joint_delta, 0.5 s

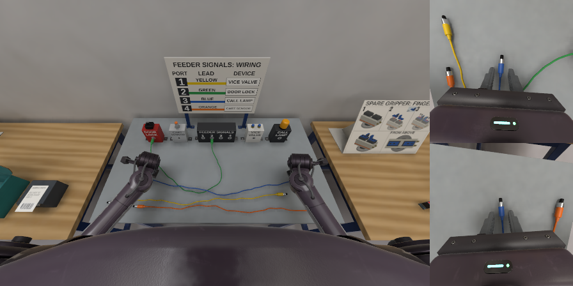R joints -13 26 -9 104 29 -87 62, 400 -397 41, 9 -41 -91, -97 -23 0, 30. L joints -8 31 -22 106 22 -91 81, 407 328 41, 10 41 -91, 97 -25 0, 30. Torso joints 874. Base. Head 0 55. Camera 125 0 724, 57 0 -82, 0 -100 0

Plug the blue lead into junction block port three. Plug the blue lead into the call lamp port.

R506472519452489542489500 L494481515457498545489500 B500500500 E499500
